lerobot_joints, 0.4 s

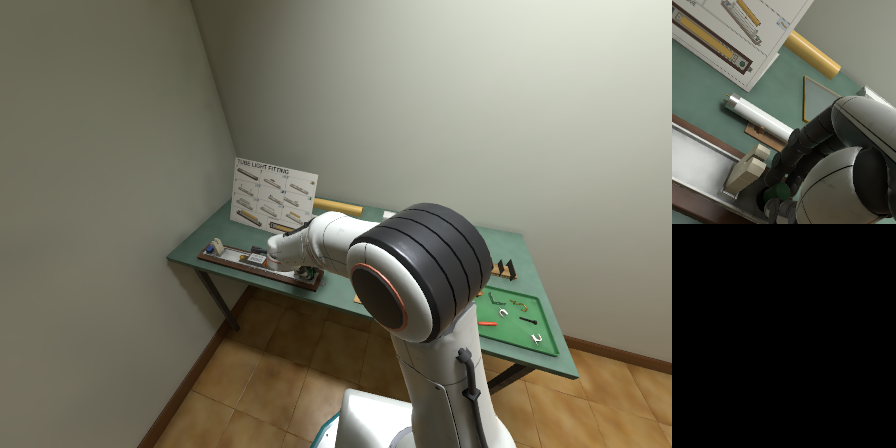R joints -50 22 113 -68 45 92, 511 375 58, 0 1 -100, 98 -18 0, 9, tips 20 52 176, 34 82 178, 9 83 178, -14 58 85, -30 57 76. Torso joints 478. Base. Camera 23 176 751, 73 15 -67, 20 -98 0
{"j1.pos": -50.0, "j2.pos": 22.2, "j3.pos": 112.7, "j4.pos": -68.0, "j5.pos": 45.2, "j6.pos": 92.0, "grip.pos": 7, "thumb_x.pos": 19.8, "thumb_y.pos": 51.9, "thumb_z.pos": 175.7, "index_x.pos": 34.1, "index_y.pos": 81.9, "index_z.pos": 177.5, "middle_x.pos": 9.2, "middle_y.pos": 83.1, "middle_z.pos": 177.5, "ring_x.pos": -13.6, "ring_y.pos": 57.7, "ring_z.pos": 84.7, "little_x.pos": -30.2, "little_y.pos": 57.5, "little_z.pos": 76.5, "t1.pos": 477.5, "forward.pos": 0.0, "left.pos": 0.0, "turn_left.pos": 0.0}

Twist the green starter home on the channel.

{"j1.pos": -53.1, "j2.pos": 32.0, "j3.pos": 97.1, "j4.pos": -63.1, "j5.pos": 75.1, "j6.pos": 100.0, "grip.pos": 0, "thumb_x.pos": 26.2, "thumb_y.pos": 86.2, "thumb_z.pos": 161.5, "index_x.pos": 30.0, "index_y.pos": 65.4, "index_z.pos": 170.6, "middle_x.pos": 7.9, "middle_y.pos": 66.2, "middle_z.pos": 169.5, "ring_x.pos": -14.8, "ring_y.pos": 60.2, "ring_z.pos": 80.2, "little_x.pos": -30.3, "little_y.pos": 58.8, "little_z.pos": 72.4, "t1.pos": 477.7, "forward.pos": 0.0, "left.pos": -0.1, "turn_left.pos": 0.0}
